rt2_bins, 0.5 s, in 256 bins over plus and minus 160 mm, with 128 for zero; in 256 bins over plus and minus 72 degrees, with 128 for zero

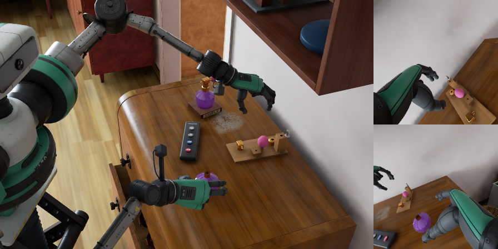R 512 117 127, 3 79 -61, 100 -4 0, 96, tips 15 -12 123, 23 106 124, 6 106 125, -10 40 66, -21 39 60. L 630 424 176, 26 13 -96, -94 -17 -28, 61, tips 15 -8 124, 24 -82 126, 6 -85 125, -10 -40 66, -22 -39 60. Base. Camera 649 -733 1020, -16 76 -63, 98 21 0

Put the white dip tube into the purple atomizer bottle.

0 129 132 82 148 127 127 0 128 128 128 128 128 128 128 128 128 128 128 128 128 128 128 199 149 119 123 126 129 166 128 122 128 128 135 128 128 136 128 128 128 128 128 128 128 128 128 128
